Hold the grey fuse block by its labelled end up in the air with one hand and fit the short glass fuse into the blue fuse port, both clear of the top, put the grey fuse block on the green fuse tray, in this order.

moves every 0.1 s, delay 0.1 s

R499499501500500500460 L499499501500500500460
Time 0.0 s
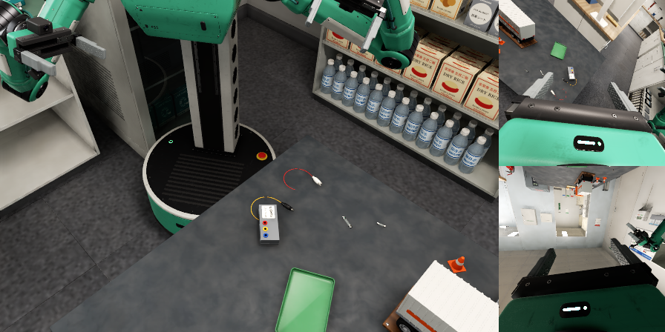C548 R419614418586507449548525584110e336681495 L541609432460550423409468526110e601659506

R500502502499498502460 L501504498501497500460
R501506502497495505460 L504513492503493499460
R501510502496492508460 L507523485504489498460
R502513502495489511462 L509529480505486498460
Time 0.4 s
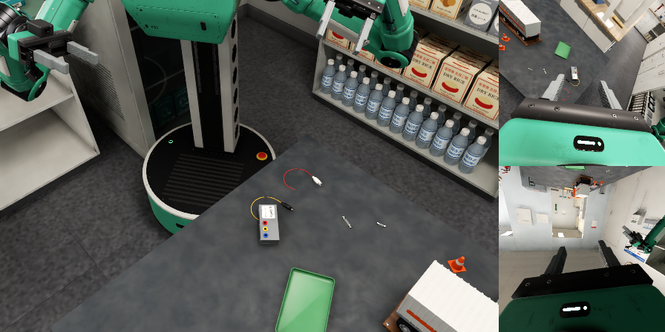C548 R419616418588510453542530585054e335680494 L542613430466553422407468519058e601659507

R502515503494487513500 L511533478507484498478
R502516503494487513500 L512534478507484498500
R501516502494487512500 L512534479507483498500
R501515502494488512500 L511533479507483497500
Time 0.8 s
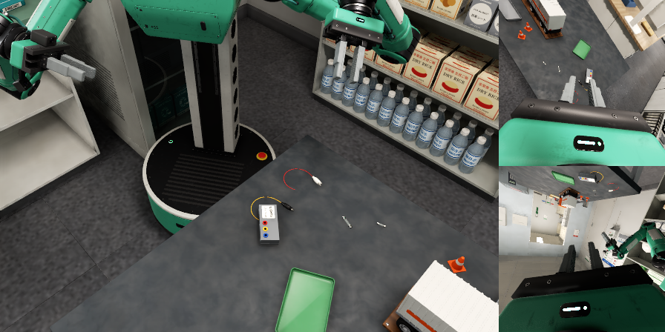C548 R420623419592523468519543588026e333676492 L547628420485561422405470494026e602658511

R502516503494488513500 L511533478506483497500e511475495
R501516503494487513500 L511534478506483498500
R501516502494487513500 L511534479507484498500
R501516502494487513500 L511533479507483498500
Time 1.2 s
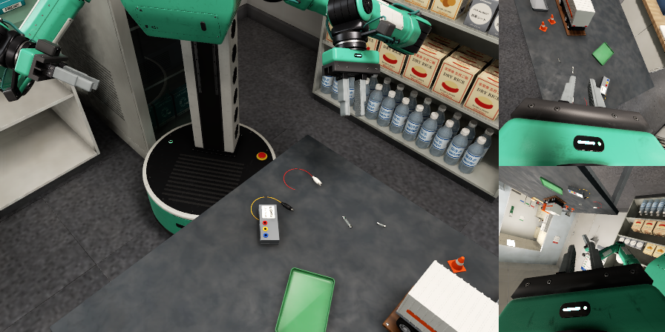C548 R421630420591538483494553585026e332672487 L552643410507569428409475467026e606649509

R500515502494488513500 L510532480507484498500
R499515502494488513500 L510532480507484497500
R500514502495488512500 L510530482506485497500
R499512502496490510500 L510525485505487498500e497404466
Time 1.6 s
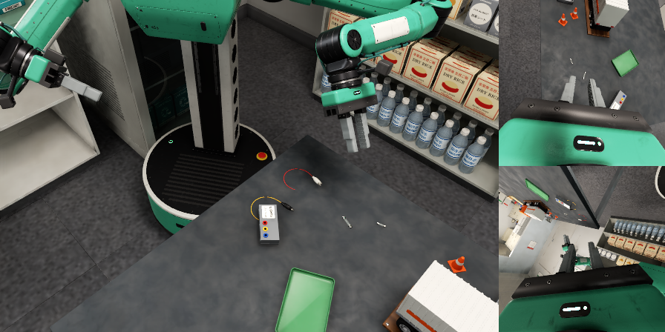C548 R422637420585553495468557576026e332667482 L557658401525576440419483444026e610630499

R499511502496491509500 L509522487505488499500e485406461
R499512502495491510500 L507524486506487499500
R499514501494489511500 L507530483506486499500
R499515500494488512500e506492487 L508532481507485498500
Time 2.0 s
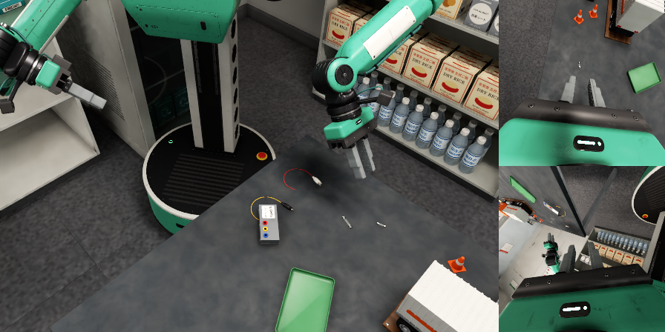C548 R422643420576565503450556566026e333662478 L562670394538579453431490428026e605593482

R500516501495488513500 L508532481507484498500
R499512501495490511500 L506526484505487499500
R498508502496492508500 L504518490504490499500
R499504503498495505500 L502509496502494500500
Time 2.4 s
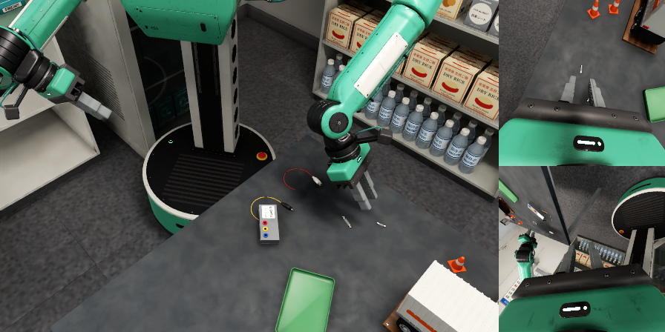C548 R421649420563577509431551552026e335659474 L565683386549582469448499415026e591584462

R499501502499498502500 L500502499
L500499501500500500500
hold
hold
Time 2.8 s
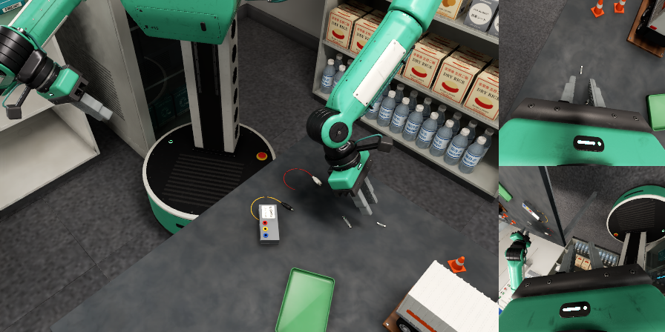C548 R421650420560579510428549548026e335657473 L566685385550582472451500413026e588584458

hold
hold
R500499502 L500497502
hold
hold
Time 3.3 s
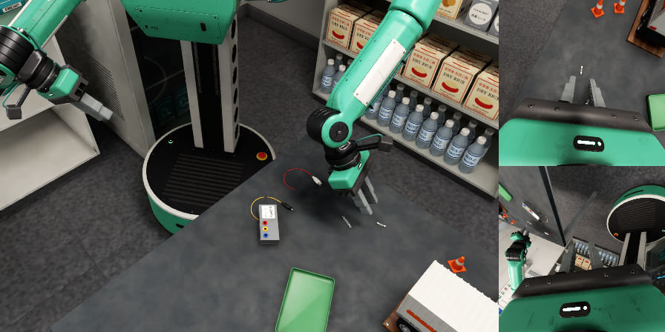C548 R421650420561579510428549549026e335657473 L566684385550582472451500413026e588584458

hold
L507503497500499500500
L515508493
L520512491500498500500
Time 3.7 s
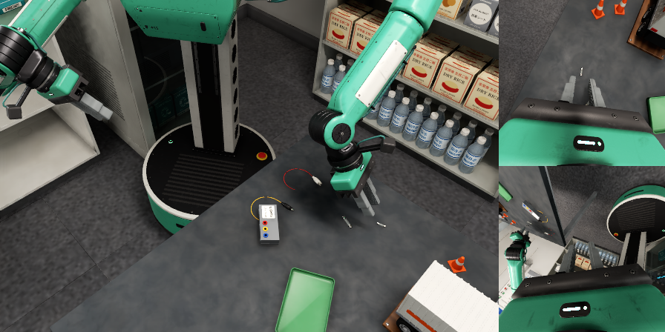C548 R421650420561579510428549549026e336657473 L568685384550582473452500412026e588585458

L519512491
L512512495
L503511499
L499508501
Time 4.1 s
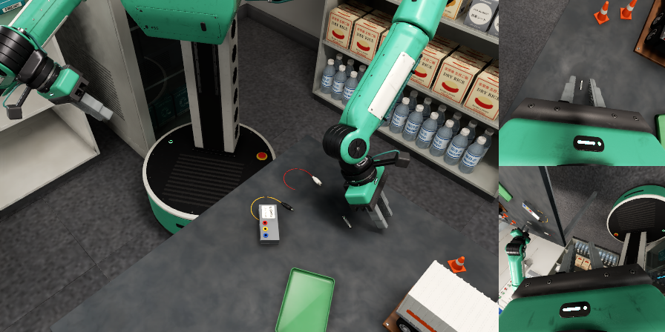C548 R421650420561579510428549549026e335657473 L575692381551582474453500412026e588588457

L499505500
hold
hold
hold
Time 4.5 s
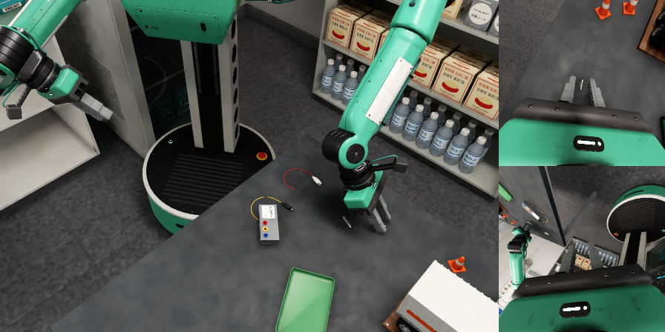C548 R421650420561579510428549549026e335657473 L575694381551582473453500412026e587589455

hold
hold
L499499501
hold
L499498501
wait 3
L499500501e494498494
L499502501e493497493
Le494497494
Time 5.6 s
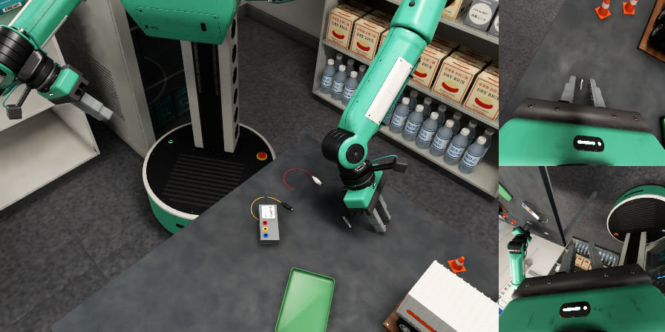C548 R421650420561579510428549549026e335657473 L574694381551582473453500412026e586588454

hold
hold
hold
L500500501
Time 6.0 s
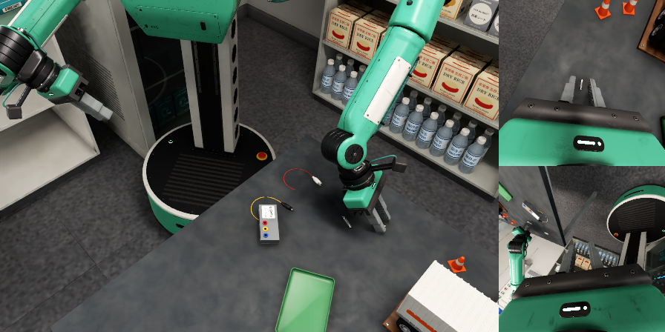C548 R421650420561579510428549549026e335657473 L574694381551582473453500412026e585587454

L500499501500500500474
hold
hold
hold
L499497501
